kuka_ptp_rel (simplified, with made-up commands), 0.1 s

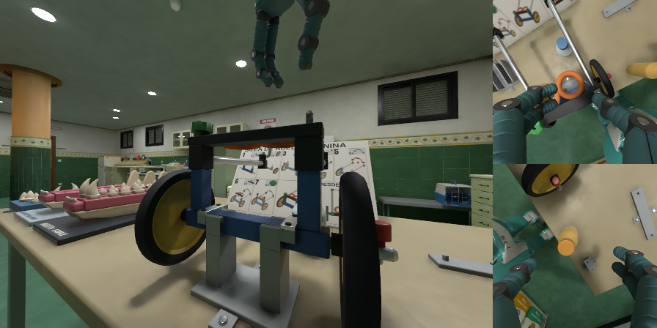R joints 121 74 -68 118 -55 101 -68, 339 -167 1168, 0 1 -100, 81 -58 0, 102, tips 0 -60 145, 12 59 147, -12 59 147. L joints 131 53 -74 90 -64 98 -59, 442 58 1232, 17 -7 -98, -63 -77 -5, 46, tips 0 32 146, 12 -31 147, -12 -31 146. Torso joints 465. Base. Head 20 0. Camera 192 31 1088, 94 34 1, 34 -94 0

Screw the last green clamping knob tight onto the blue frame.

L: GRIP(46.7)
